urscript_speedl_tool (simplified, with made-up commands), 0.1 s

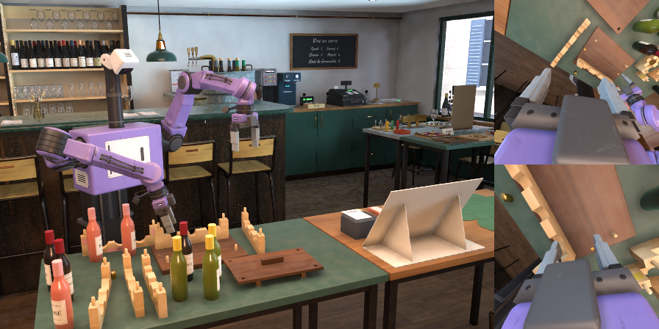R -290 583 1581, 28 96 10, 8 8 -99, 64. L -12 308 1676, 0 100 0, -70 0 -71, 94. Base. Camera 1507, 0 22 98, 100 2 0

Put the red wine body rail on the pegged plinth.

right: speedl(in_tool([-0.049, 0.166, -0.047, -0.04, -0.12, 0.68]), a=5)
right: rq_move(82)
left: speedl(in_tool([0.000, 0.000, 0.000, 0.00, 0.00, 0.00]), a=5)
left: rq_move(0)
set_base([0.000, 0.000, 0.00])
